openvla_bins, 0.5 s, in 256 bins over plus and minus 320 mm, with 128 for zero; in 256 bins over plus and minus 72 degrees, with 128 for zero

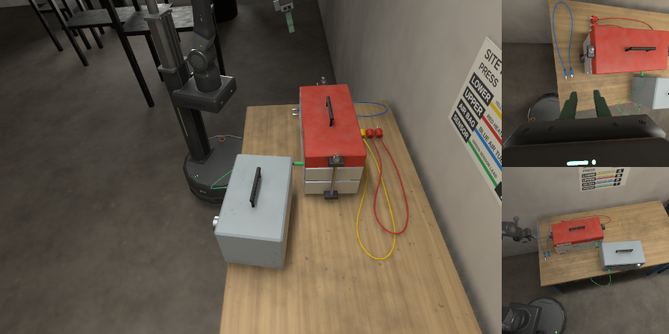R 162 -557 1198, 29 81 50, -7 54 -84, 31. Base. Camera 1800, -10 -67 -73

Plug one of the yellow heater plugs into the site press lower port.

128 128 128 128 128 128 71 129 138 126
